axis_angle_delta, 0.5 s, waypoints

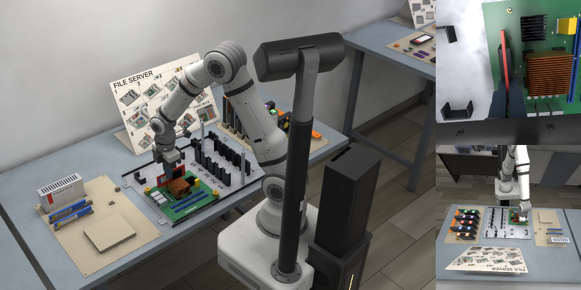R 497 98 63, 0 0 -100, -99 12 0, 2. Base. Camera -610 945 1208, 57 -57 -59, -71 -70 -1

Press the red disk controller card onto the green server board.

position: 0.0 0.0 -2.0; rotation: 0.44 -0.41 0.80 0.2; gripper: 0.0
base: 0.0 0.0 0.0
